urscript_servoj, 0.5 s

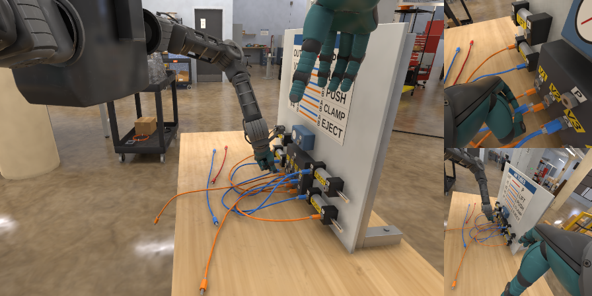R joints 107 62 -94 95 -53 75 148, 512 -243 513, -17 7 -98, 39 92 0, 96, tips 15 -12 123, 21 106 124, 4 106 125, -13 107 122. L joints 70 55 -118 103 -138 68 13, 454 352 66, 47 -16 -87, 33 -88 34, 2, tips 18 -34 107, 18 -58 108, 7 -45 63, -10 -44 56. Torso joints 570. Base. Camera 478 -629 575, -22 90 -38, 97 24 0
servoj([1.8689, 1.0860, -1.6399, 1.6525, -0.9235, 1.3006, 2.5849]) # right
rq_move(0) # right
set_thumb([0.015, -0.012, 0.123]) # right
set_index([0.021, 0.106, 0.124]) # right
set_middle([0.004, 0.106, 0.125]) # right
set_ring([-0.013, 0.107, 0.122]) # right
servoj([1.2216, 0.9653, -2.0640, 1.7930, -2.4166, 1.1922, 0.2248]) # left
rq_move(250) # left
set_thumb([0.018, -0.034, 0.107]) # left
set_index([0.018, -0.058, 0.108]) # left
set_middle([0.007, -0.045, 0.063]) # left
set_ring([-0.010, -0.044, 0.056]) # left
set_torso([0.570])
set_base([0.000, 0.000, 0.0000])

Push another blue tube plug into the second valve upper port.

servoj([1.2176, 0.9544, -2.0592, 1.7664, -2.4098, 1.1825, 0.2150]) # left
rq_move(254) # left
set_thumb([0.020, -0.045, 0.101]) # left
set_index([0.020, -0.048, 0.102]) # left
set_middle([0.007, -0.046, 0.062]) # left
set_ring([-0.011, -0.044, 0.055]) # left
